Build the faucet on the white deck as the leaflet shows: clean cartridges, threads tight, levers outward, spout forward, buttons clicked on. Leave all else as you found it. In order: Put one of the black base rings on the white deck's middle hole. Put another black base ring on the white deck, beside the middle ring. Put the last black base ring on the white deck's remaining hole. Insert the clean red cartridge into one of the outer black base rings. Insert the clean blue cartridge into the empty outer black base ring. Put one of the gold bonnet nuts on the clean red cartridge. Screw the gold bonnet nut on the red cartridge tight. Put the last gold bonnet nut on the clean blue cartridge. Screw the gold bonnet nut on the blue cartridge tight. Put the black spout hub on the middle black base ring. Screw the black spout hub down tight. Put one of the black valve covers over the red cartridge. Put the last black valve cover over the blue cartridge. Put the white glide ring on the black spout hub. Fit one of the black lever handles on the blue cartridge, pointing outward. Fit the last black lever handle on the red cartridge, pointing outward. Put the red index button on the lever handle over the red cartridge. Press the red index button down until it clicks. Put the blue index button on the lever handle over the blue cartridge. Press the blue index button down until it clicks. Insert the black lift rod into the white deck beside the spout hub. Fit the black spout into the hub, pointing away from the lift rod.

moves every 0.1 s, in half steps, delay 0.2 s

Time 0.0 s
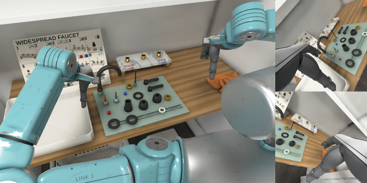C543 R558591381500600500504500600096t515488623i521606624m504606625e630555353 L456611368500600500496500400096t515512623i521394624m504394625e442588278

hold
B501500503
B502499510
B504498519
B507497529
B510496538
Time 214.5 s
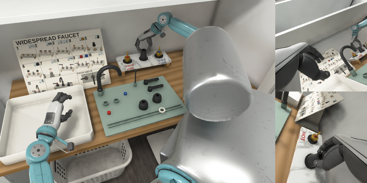C543 R509646494501600500404501529025t515527624i522566625m504568625e591613452 L431638377516551584508584447040t515481624i521425625m504426625e453652263

R497500503500608500500
R497500503500608500500
R499500504501608501500
R500500503500604500500e417496497
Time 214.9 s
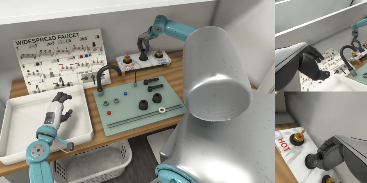C543 R509646494501600500450500587025t515527624i522566626m504568625e590612453 L431639378516551584508584447040t515481624i521425625m504426625e453652263

R500500503500594500500
R501500501500572500500
R500500500500538500500
hold
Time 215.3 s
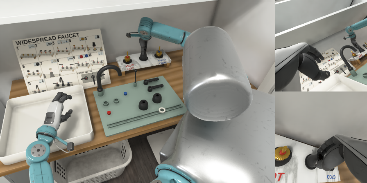C543 R508646495500600500522500598025t515527624i522566625m504568625e573612452 L431639378516552584508584447040t515481624i521425625m504426625e453652263

hold
hold
Rt502512497i499492498m500496499
R500500500500496500500t500501500i500499500m500499500
R501500499500484500500t500499500i500501500m500501500
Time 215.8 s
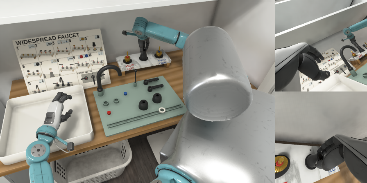C543 R508646495500600500538500593025t515527624i522566626m504568625e568612451 L431639378516552584508584447040t515481624i521425625m504426625e453652263

R500500497500468500500t500499500i500501500m500502500
R500500497500438500500t500498500i500502500m500502500
R500500497499410499500t500498500i500502500m500503500e585496507
R503500497499394499500t500496500i500506499m500504500
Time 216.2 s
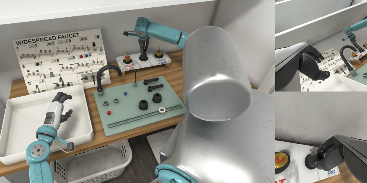C543 R509646495500600500527500596029t515525624i522568626m504570625e571612452 L431639378516551584508584447040t515481624i521425625m504426625e453652263

R503500497499392501500i499505499m500502500
R501500499499392501500t500497500i499503500
R503498500499392501500
R503500500499394501500
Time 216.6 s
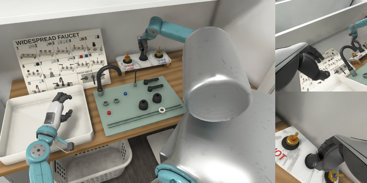C543 R509646494501600500457500590037t515522624i522573625m504574625e588612453 L431638378516551584508584447040t515481624i521425625m504426625e453652263

R504500501499396501500
R503500503499396501500
R501500501501396501500
R500500500501406501500
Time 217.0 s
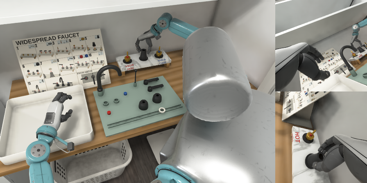C543 R509646494501600500407501535038t515520624i521574626m504573625e592613452 L431638378516551584508584447040t515481624i521425625m504426625e453652263

R501500501500418500500
R501500501500438500500
R501500499501468499500
hold
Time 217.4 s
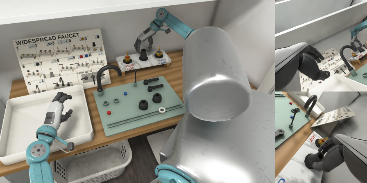C543 R510646495500600500405500469038t515520624i521574626m504573625e576612453 L431639378516552584508584447040t515481624i521425625m504426625e453652263

R501500501501500499500
hold
hold
hold
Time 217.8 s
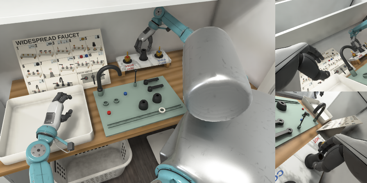C543 R510646494500600500410500456038t515520624i521574626m504573625e569610452 L431638378516552584508584447040t515481624i521425625m504426625e453652263

Rt500502500i500497500m500498500
Rt500505500i500494500m500495500
Ri500494500m500495500
Rt500504500i500494500m500495500
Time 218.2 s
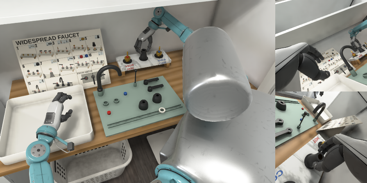C543 R510646494500600500410500456036t515521624i521572626m504572625e569610452 L431639378516551584508584447040t515481624i521425625m504426625e453652263

Rt500499500i500494500m500495500
Rt500502500i500497499m500499500
Rt501511498i499493498m500497499
R503502500t502520495i499488496m500495498
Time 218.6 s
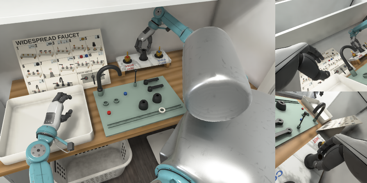C543 R509645494500600500410500456029t515523624i522567626m504567626e569610452 L431639377516551584508584447040t515481624i521425625m504426625e453652263

R503502500500502500500t502522493i499486495m500494497
R501500501500516500500t502522493i499484495m500492497e530502505
R500500500500536500500t502521494
R500500500500564500500
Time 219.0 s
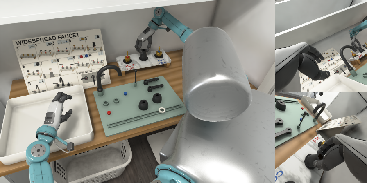C543 R510646494500600500409500458025t515527624i521566625m504567625e570610452 L431639378516551584508584447040t515481624i521425625m504426625e453652263

R499500501500588500500
R499500501500600500500
R500500500500602503500
R500500500500602503500
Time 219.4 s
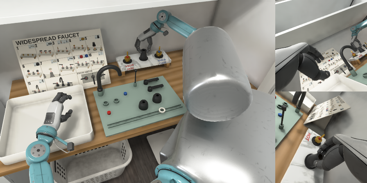C543 R509646494501600500400501506025t514527624i521566625m504567625e585613453 L431639377516551584508584447040t515481624i521425625m504426625e453652263

R499500501501600501500
R500500503500594500500e486490503
R501500504500586500500t507521494m500490497
R503500503501556501500
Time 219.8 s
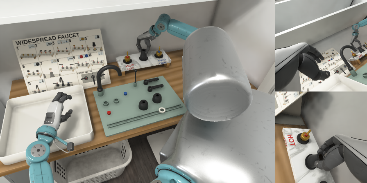C543 R509646494500600500428500570025t510527624i521565625m504568625e593613452 L431639377516551584508584447040t515481624i521425625m504426625e453652263

R503500503503524500500t512521494i498487496
hold
hold
R506500503t512517496i499490497m501491497
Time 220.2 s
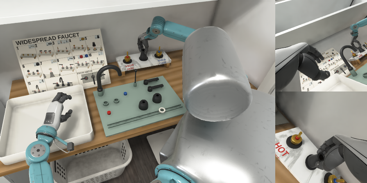C543 R508646494499600501454499589024t508527623i522563625m504568626e590612453 L431639377516551584508584447040t515481624i521425625m504426625e453652263

R506500503499502499500t505507499i499496499m500497499
R506500503499500499500t500499500i500501500m500501500
R506500503499498499500
R506500503500492500500t500498500i499502500m500502500
R503500503500488500500t500498500i499501500m500502500
Rt500495500i499505500m500505500
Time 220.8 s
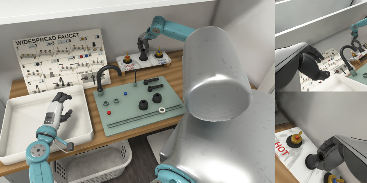C543 R508646494500600500452500588027t508526624i523566626m504570626e590612453 L431639377516551584508584447040t515481624i521425625m504426625e453652263

R501500501500496500500t504495500i499507499m500503499
Rt505497500i499507499
Rt505499501i499503500m500499500
hold
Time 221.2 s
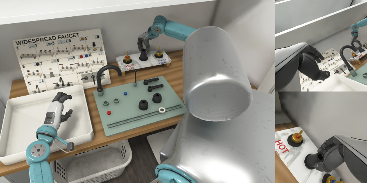C543 R509646495500600500447500585036t509521624i522571625m504574626e591612452 L431639378516551584508584447040t515481624i521425625m504426625e453652263

Rt502500500i500499500
Rt502506500i500496500m500495500
Rt501505500i500495500m500495500
Rt501504500m500494500
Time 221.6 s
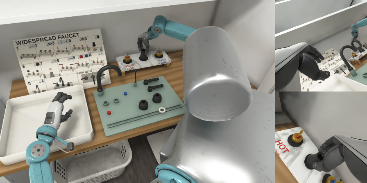C543 R509646495500600500447500585038t514521624i521574625m504573626e591612452 L431639378516551584508584447040t515481624i521425625m504426625e453652263

Rt500501500i500495500m500494500
Rt500499500i500495500m500499500
Ri501500500m500498499
Rt501511498i500495499m501495498
Rt502520495i499489497m501492497
